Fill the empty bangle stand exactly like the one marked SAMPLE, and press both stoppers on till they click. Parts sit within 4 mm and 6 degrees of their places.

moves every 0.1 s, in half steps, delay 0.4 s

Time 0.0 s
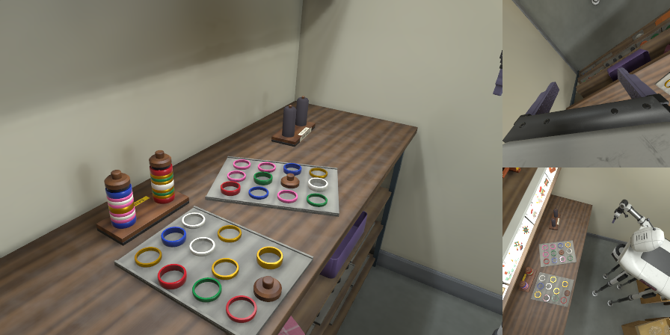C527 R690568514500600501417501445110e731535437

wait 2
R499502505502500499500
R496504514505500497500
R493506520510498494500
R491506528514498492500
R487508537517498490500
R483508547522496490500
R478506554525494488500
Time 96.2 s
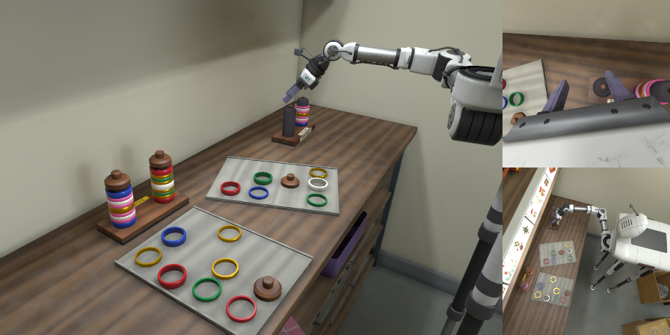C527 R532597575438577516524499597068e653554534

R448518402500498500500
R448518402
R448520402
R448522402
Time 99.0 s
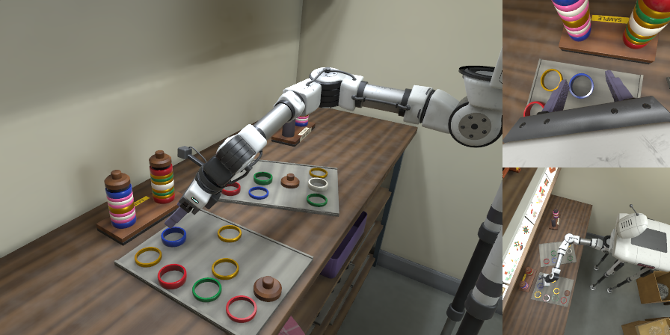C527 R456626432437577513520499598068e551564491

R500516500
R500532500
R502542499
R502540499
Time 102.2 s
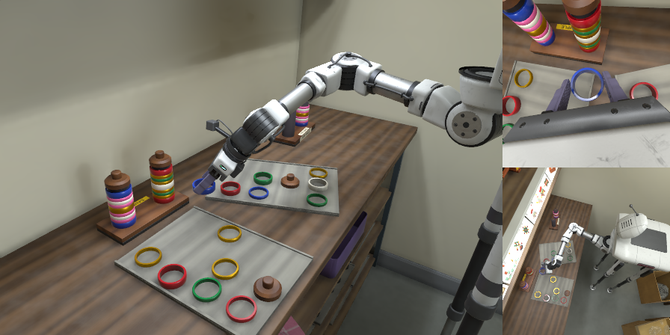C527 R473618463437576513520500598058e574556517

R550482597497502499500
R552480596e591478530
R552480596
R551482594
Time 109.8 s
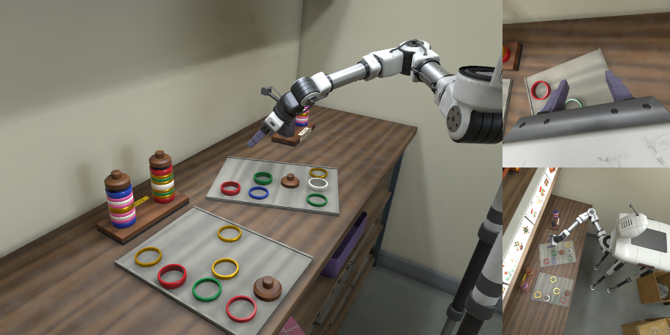C527 R502617517439576522534500594068e618553536

R461524425500502500500e424518474
R470518445
R483510468
hold
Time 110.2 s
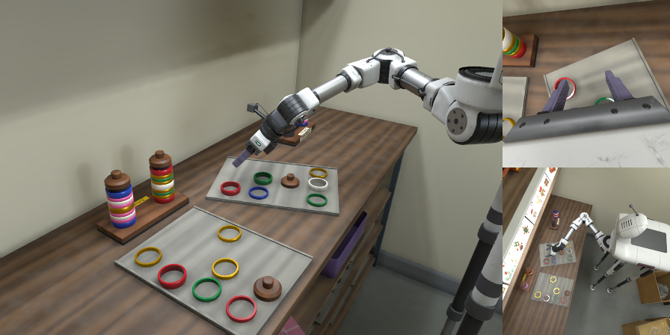C527 R493622499440576523535500593068e603558533

hold
hold
R500500500
R500508500
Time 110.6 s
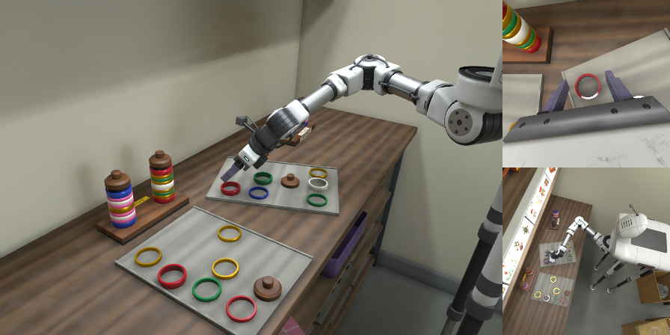C527 R487626487440576523536500593068e591561528

R500524500
R500536500
R499540498
R499536498
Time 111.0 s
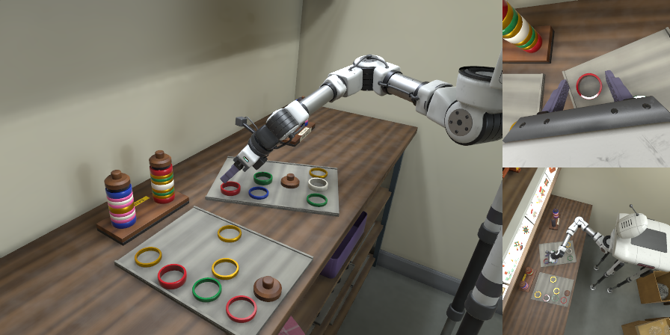C527 R486627487440576523536500593068e591561528

R500528500
R500518500
hold
hold
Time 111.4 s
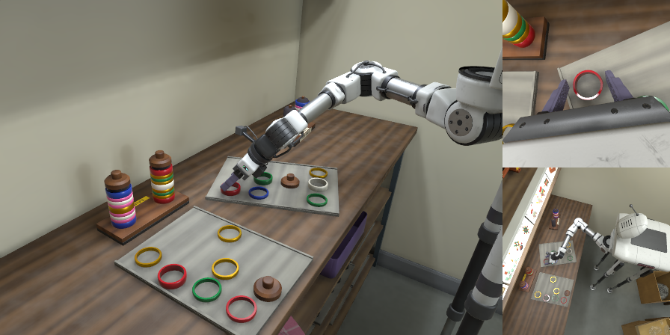C527 R486635487440576523536500593068e590567528

hold
R500500500500500500486
hold
hold
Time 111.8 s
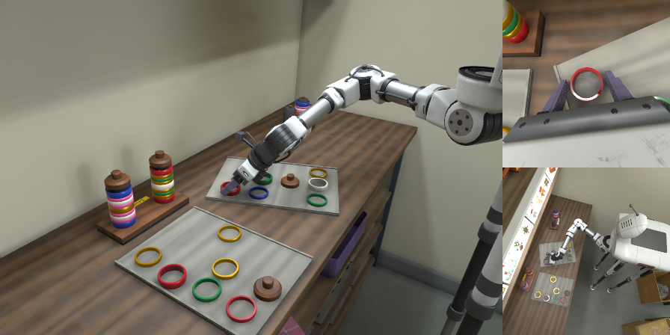C527 R486637487440576523536500593068e590569528

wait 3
R500486500
R500462500500500500495
R501434504e510452505
R506412510e517438504
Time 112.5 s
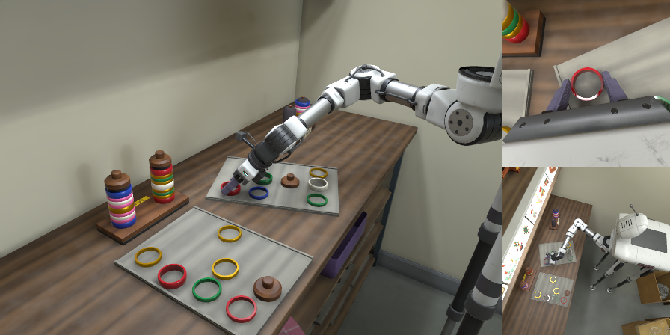C527 R486637487440576523536500593058e590569528

R516408530
R527422554499498498500
R537436574500494500500
R540446581500494500500
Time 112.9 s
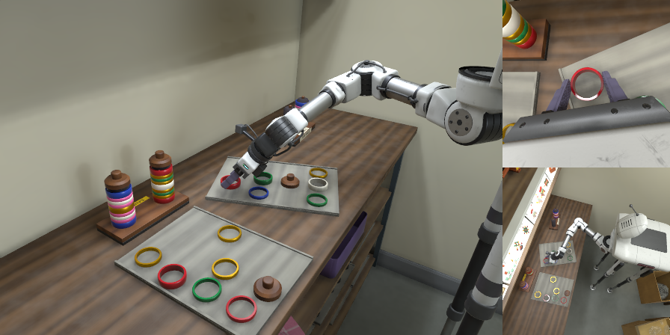C527 R487627487440576523536500593058e592560529

R543450584500496500500
R543450584500496500500e590466511
R543452584500494500500
R545454585500494500500
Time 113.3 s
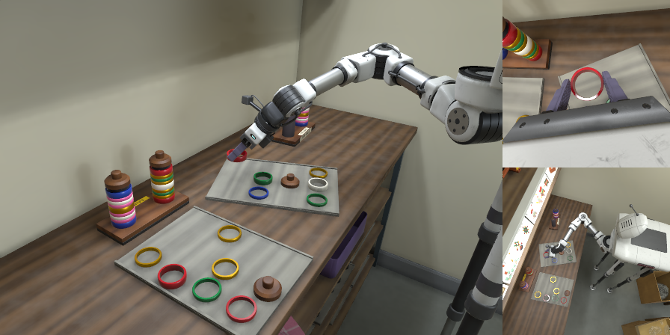C527 R492612497440576522534500594058e603552532

R546456587500494500500
R545462590500494500500
R545472590500496500500
R546480592500496500500
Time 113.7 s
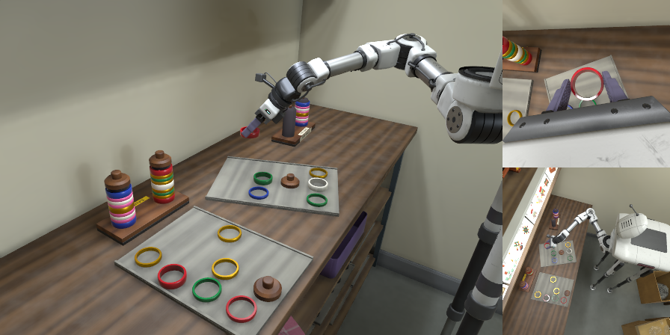C527 R502600518439576520530500595058e626545535

R548490593500494500500
R549498595500494500500
R549506595500494500500
R548514593500494500500
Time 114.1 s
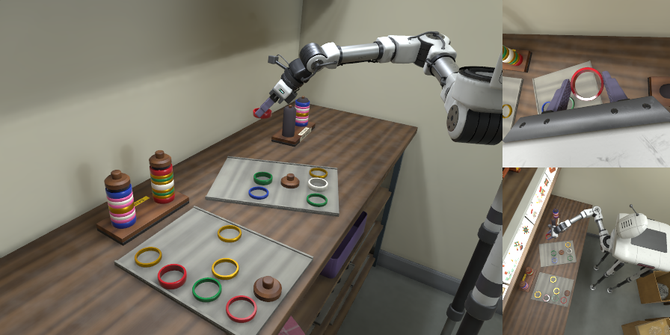C527 R512593537438576517527500596058e641546535

R548518593500494500500
R548518593500494500500
R548518591500496500500
R546516587502496499500
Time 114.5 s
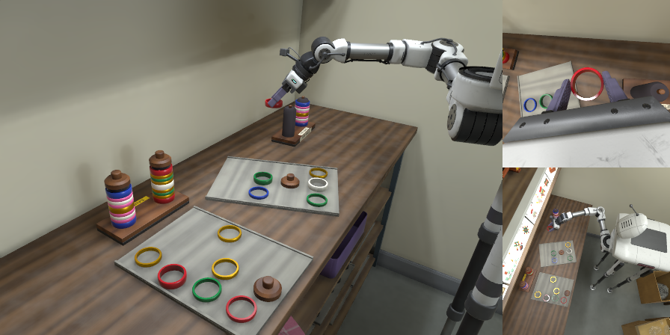C527 R522593555437577515522500597058e648551534

R539514575502496499500
R530512555500496500500
R517506532
R507502512
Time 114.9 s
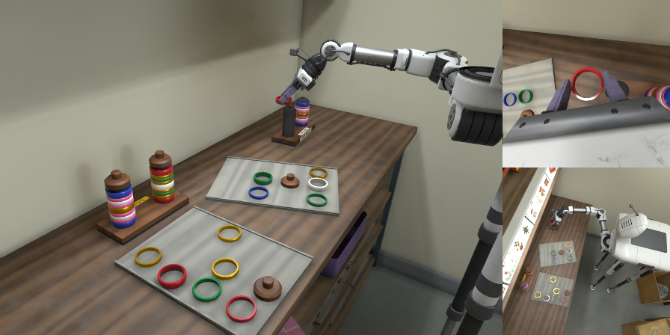C527 R533597577437577511518500598058e653561534

R501500502
hold
hold
R499520498
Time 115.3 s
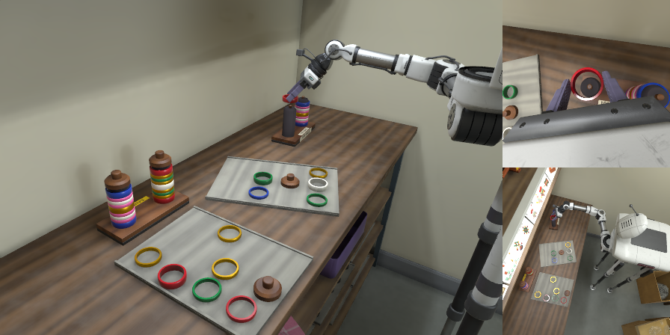C527 R539599587436576510516500599058e653564535

R501542497
R501560497
R501570497
R501584497
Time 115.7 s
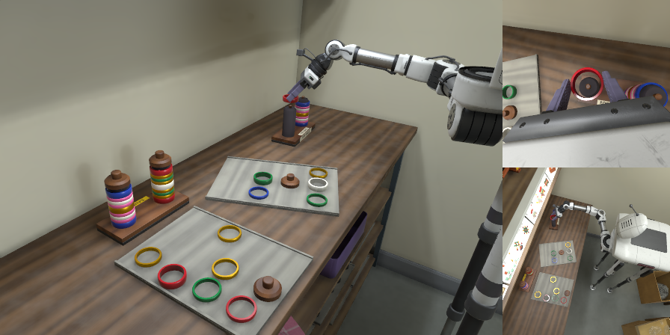C527 R539599587436576510516500599058e653564535

R500592500
R500586500
R500572500
R500554500
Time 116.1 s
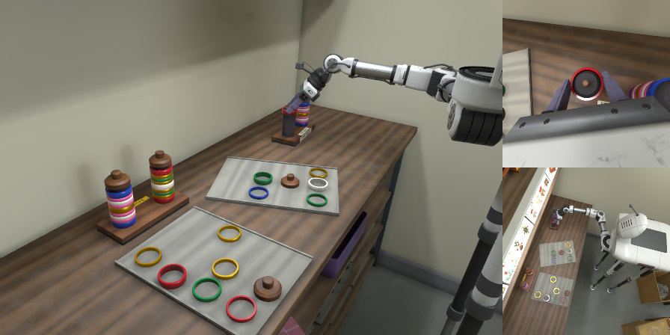C527 R539613587436577510516500599058e654570534

R501536497
R502516499
R500504500
hold
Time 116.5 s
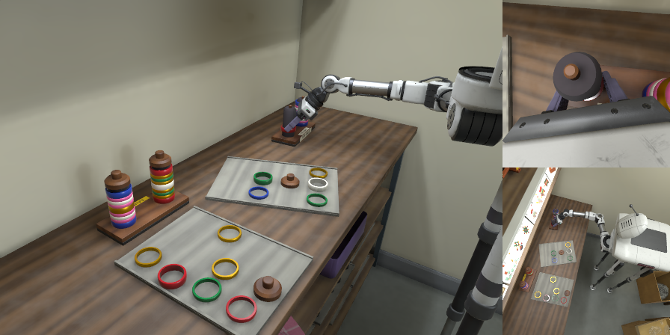C527 R539630587436577510516500599058e653579534

R500500500
R500500500500500500511
hold
hold
hold
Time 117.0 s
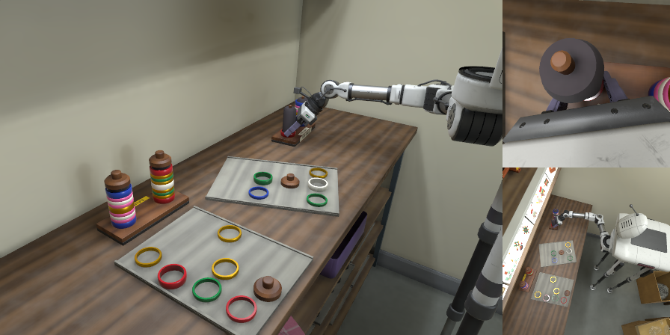C527 R539633587437577510516500599058e653582533

R500496500
R500474500
R501444502
R501414502
R500396500
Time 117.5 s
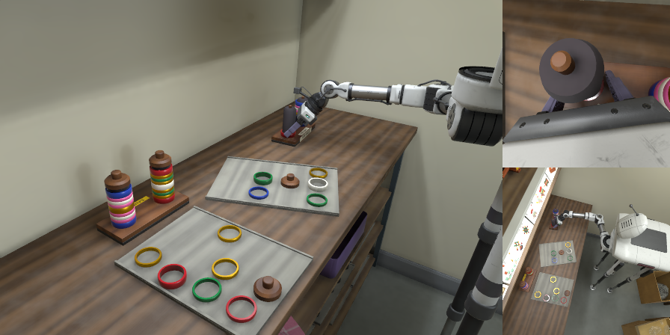C527 R539633587436577510516500599069e653582533

R501388497500498500500
R504396488
R512434453500492500500
R518480414500484500500
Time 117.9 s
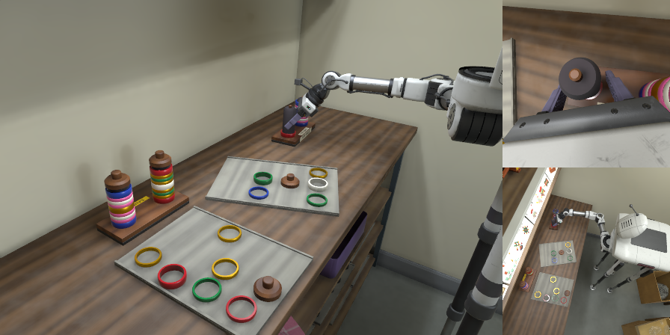C527 R539623587436577510516500599069e654576534

R525516396498482501500
R525534392498482501500
R525542392498480501500
R525544392500480500500
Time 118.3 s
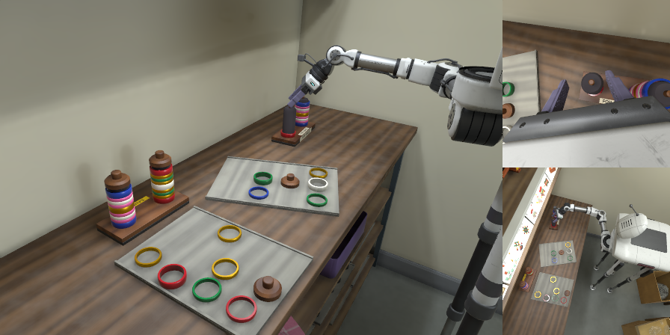C527 R540602582436577509513500599069e657565534

R526546394500480500500
R526544394498480501500
R526544394498482501500
R526542394500482500500
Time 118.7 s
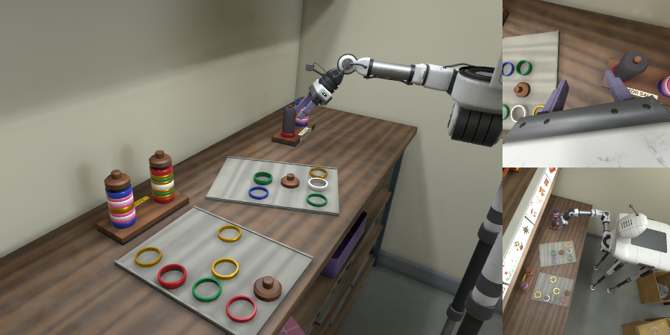C527 R546608560436577500500500600069e669569529

R527542396500482500500
R525538403497482499500
R518530423497486499500
R512520448500490500500
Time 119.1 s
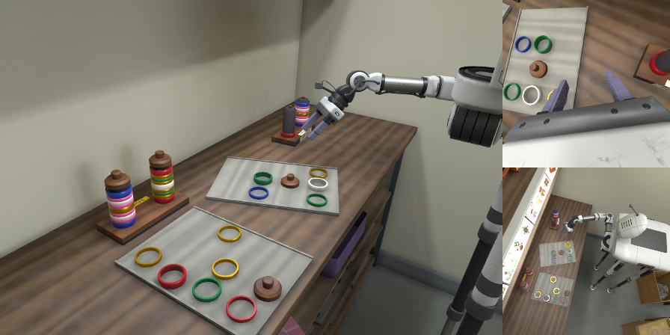C527 R551617538436576492487499599069e678574524

R507510474500494500500
hold
hold
hold
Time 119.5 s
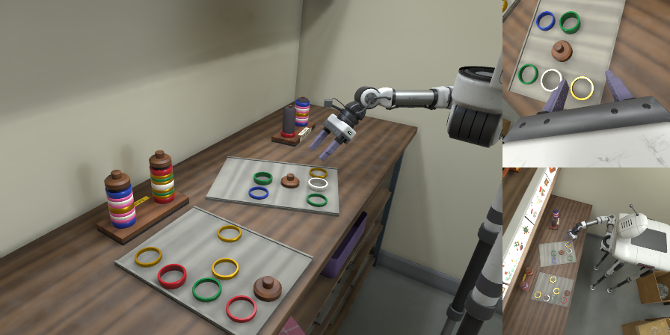C527 R557626516438577484474500597069e684578519

R499518498
R499538498
R499548498
R499546498
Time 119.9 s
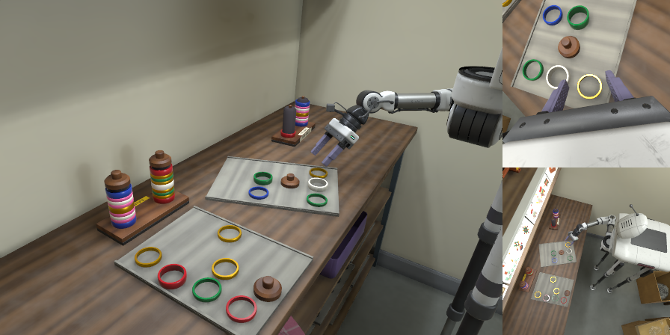C527 R557627514438577482472500596069e684578519

R502536499
R503524501e500522494
R500514500e499516496
Re500504500
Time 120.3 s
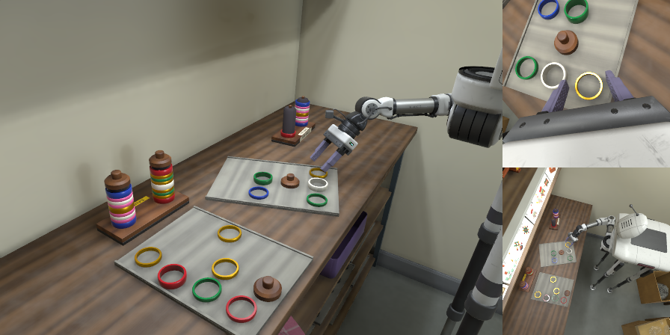C527 R557634514438577482472500596069e683582519

hold
hold
R500500500500500500485
hold
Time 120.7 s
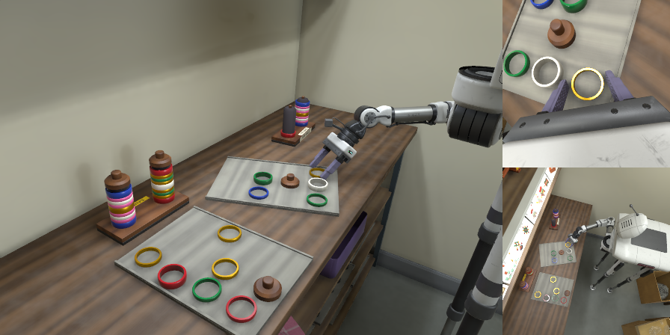C527 R557639514438576482472500596069e684585518

hold
hold
hold
hold
R500496500500500500494
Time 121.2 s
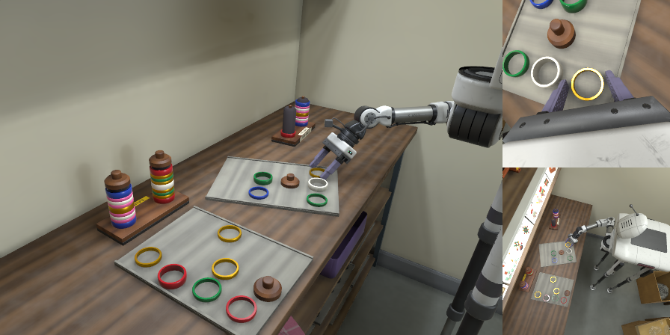C527 R557639514438576483472499596067e684585518

R500478500
R501452502
R498426507
R497410514500502500500
R490410536500506500500
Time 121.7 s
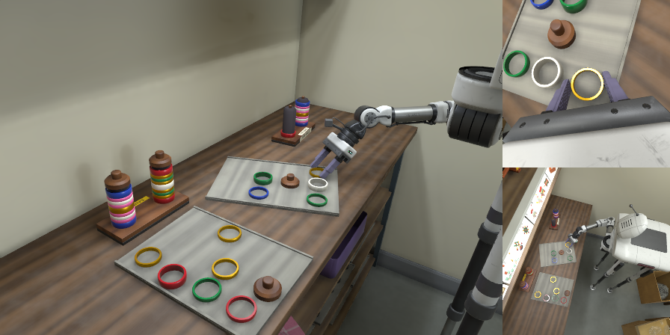C527 R557638514438576482472500596059e684585518

R485418557498510501500
R482426571498512501500
R481432578500514500500
R478438583502514499500
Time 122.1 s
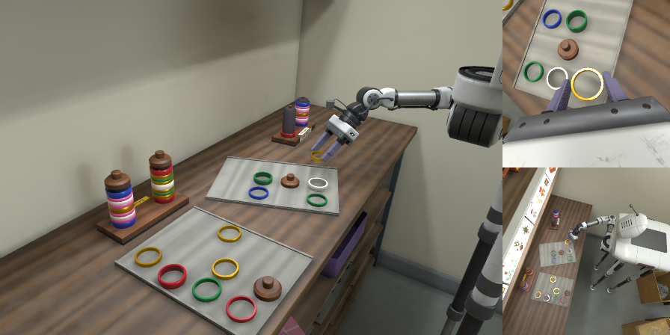C527 R557622516438577484474499596059e684577519

R477442586500514500500
R477450590500516500500
R476460595500518500500
R476476599502518499500
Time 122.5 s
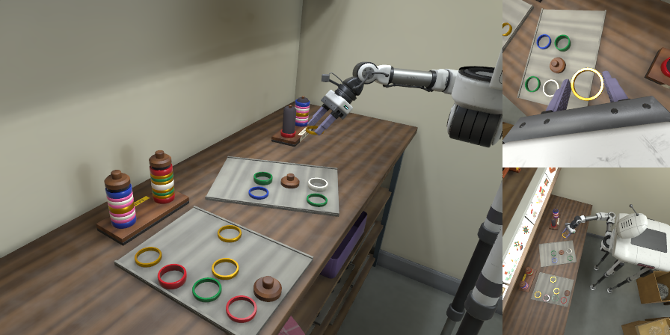C527 R553606532437577489483500598059e680569523

R475488602503518501500
R475502604503518501500
R475514604500518500500
R476522599500518500500
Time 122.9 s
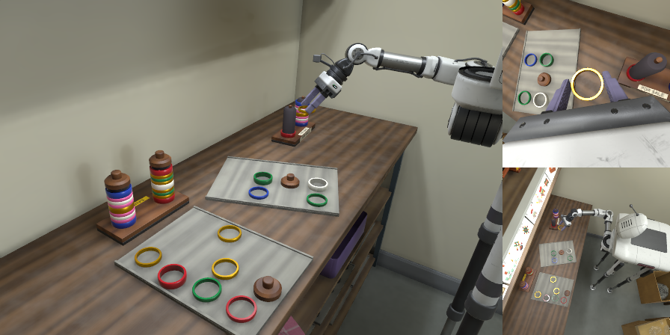C527 R547595554436577497496501600059e670562528

R477524592502516499500
R484520570502514499500
R490514547502510499500
R496510523
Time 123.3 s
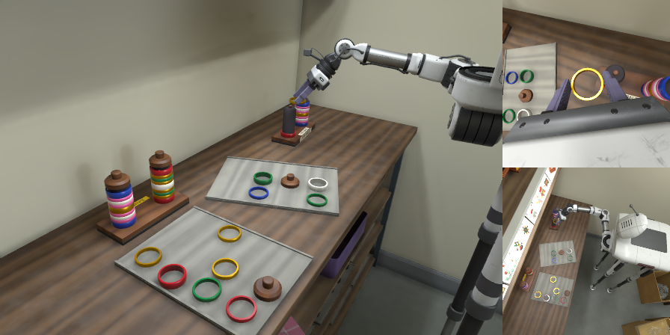C527 R542597576436577505508501600059e660563533

R498504507
hold
hold
hold
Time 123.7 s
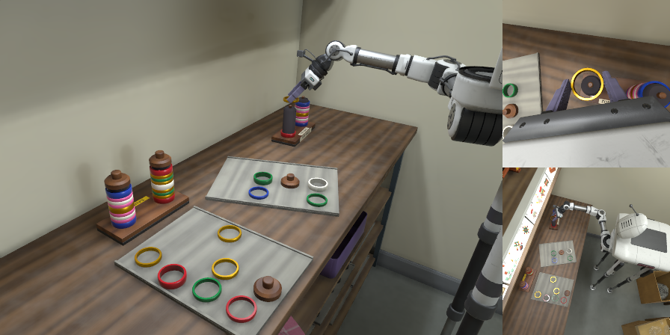C527 R539600587437577510516500599059e654564535

hold
R502502499
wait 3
R500518500
R500540500
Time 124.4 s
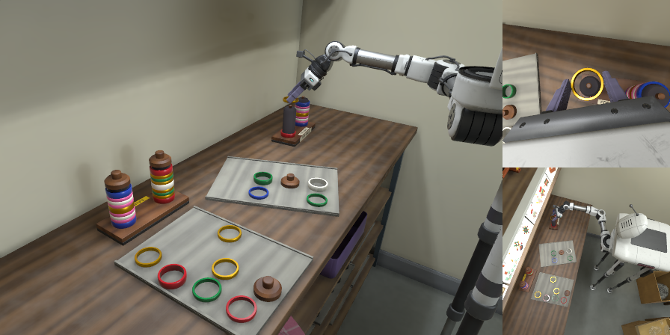C527 R539600587437577510516500599059e654564535

R500554500
R500560500501500502500
R502572499
R500580500
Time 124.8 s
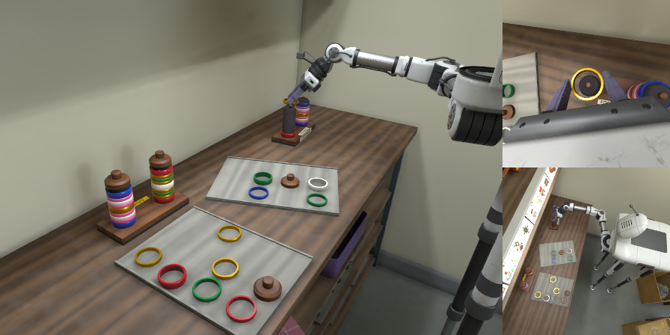C527 R539603587437577510515500599059e654565534

R500576500
R500564500
R500546500
R500530500
